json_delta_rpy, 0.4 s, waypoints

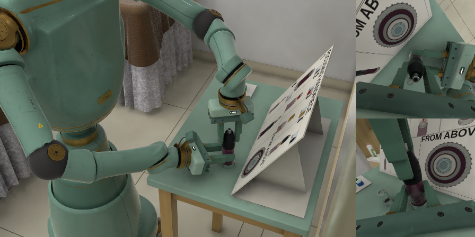R 537 56 46, 61 76 -21, 78 -63 0, 34. L 538 58 101, 0 0 -100, -75 -66 0, 34. Base. Camera 939 -768 922, -44 64 -64, 83 55 -2

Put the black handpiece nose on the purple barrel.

{"right": {"position": {"x": -1.6, "y": 0.5, "z": -0.5}, "rotation": {"roll": -0.1, "pitch": -0.2, "yaw": 0.2}, "grip": 0.22}, "left": {"position": {"x": 1.6, "y": -0.8, "z": -0.5}, "rotation": {"roll": 0.2, "pitch": -0.4, "yaw": -15.0}, "grip": 0.23}}
